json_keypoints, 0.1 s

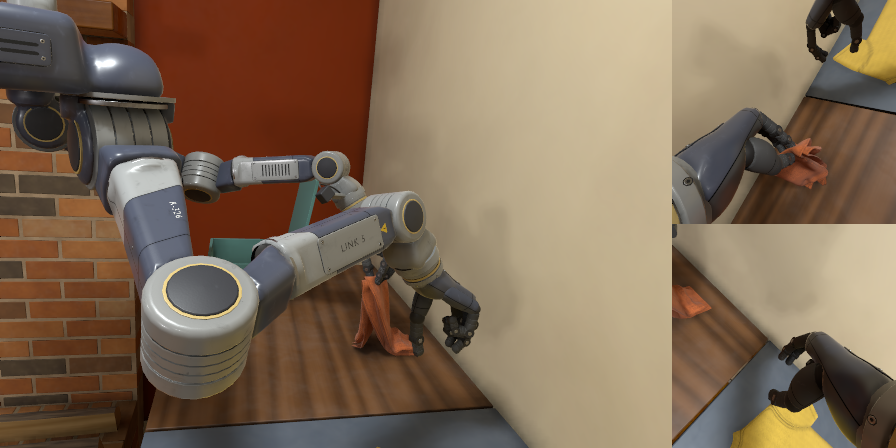R 461 -455 932, 0 0 -100, 95 -30 0, 48, tips 15 15 124, 24 78 125, 7 78 125, -10 40 66, -22 39 59. L 554 -234 954, 2 -3 -100, -48 88 -3, 2, tips 15 -35 125, 25 -51 126, 6 -52 126, -10 -42 58, -22 -41 52. Base. Camera -106 -829 1270, 65 72 -24, 75 -65 8
{"right": {"points": [460.6, -455.0, 1052.3, 427.9, -444.6, 932.3, 493.2, -465.0, 932.3], "thumb": [15.1, 15.0, 124.4], "index": [24.1, 78.4, 125.2], "middle": [6.6, 78.4, 125.2], "ring": [-9.8, 40.4, 66.0], "little": [-21.6, 38.9, 59.4]}, "left": {"points": [552.4, -230.2, 1073.7, 549.3, -224.1, 953.4, 559.7, -243.1, 954.1], "thumb": [14.9, -34.8, 125.4], "index": [24.8, -50.8, 125.8], "middle": [6.2, -52.2, 126.3], "ring": [-9.8, -42.1, 57.5], "little": [-21.8, -40.8, 52.2]}, "base": [0.0, 0.0, 0.000]}

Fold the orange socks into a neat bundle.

{"right": {"points": [460.7, -454.9, 1052.1, 427.9, -444.5, 932.1, 493.4, -465.0, 932.1], "thumb": [15.3, 14.8, 124.3], "index": [24.1, 78.5, 125.1], "middle": [6.6, 78.5, 125.1], "ring": [-9.9, 40.4, 65.4], "little": [-21.3, 39.4, 58.9]}, "left": {"points": [561.7, -246.8, 1102.4, 561.0, -244.6, 982.0, 570.6, -262.1, 983.3], "thumb": [15.8, -47.4, 121.6], "index": [23.1, -45.6, 123.9], "middle": [5.8, -47.0, 123.9], "ring": [-9.9, -42.3, 57.4], "little": [-21.4, -40.7, 52.2]}, "base": [0.0, -0.3, 0.000]}
